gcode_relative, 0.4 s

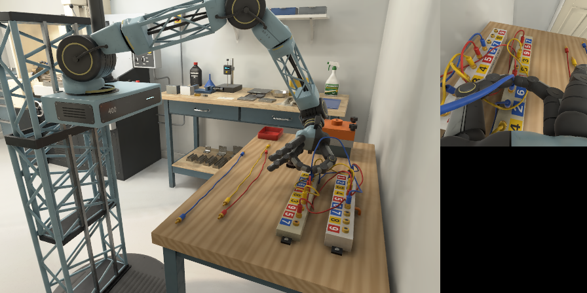R 753 127 958, 7 -87 -49, -99 -10 3, 0, tips 0 -14 159, 30 121 160, 0 9 161, -30 124 157. Base. Camera 775 -762 1350, -32 88 -35, 94 34 0

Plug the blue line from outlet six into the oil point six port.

M100 (thumb) 0.0 15.0 -12.3
M100 (index) 0.0 -10.8 9.5
M100 (middle) 0.0 -24.0 -21.0
M100 (ring) 0.0 -9.8 7.4
